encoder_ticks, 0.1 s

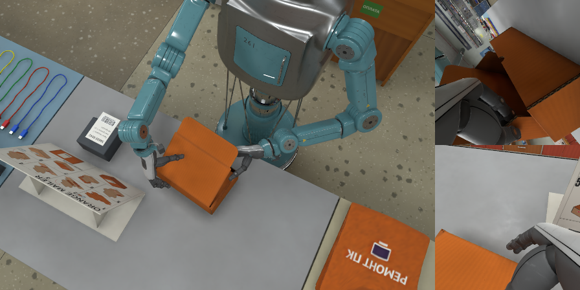R joints 61 1 -25 48 42 -88 39, 580 -50 966, -48 51 -71, 82 -2 -57, 96, tips 15 -12 123, 21 101 126, 4 106 125. L joints 6 32 -36 112 -14 -10 -41, 490 110 958, 99 3 -16, -4 100 -8, 0, tips 15 -37 124, 23 -49 124, 5 -51 122. Torso joints 372. Base. Camera 835 305 2170, -32 -22 -92, -54 84 -1
2747,2063,1764,2598,2525,1050,2489,96,15,-12,123,21,101,126,4,106,125,2114,2409,1639,3323,1890,1939,1582,0,15,-37,124,23,-49,124,5,-51,122,372,0,0,2048

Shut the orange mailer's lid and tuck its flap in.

2735,2057,1761,2608,2518,1051,2510,96,15,-12,123,21,105,124,4,107,125,2115,2410,1638,3321,1891,1939,1582,0,16,-41,123,22,-46,123,5,-50,122,372,0,0,2048
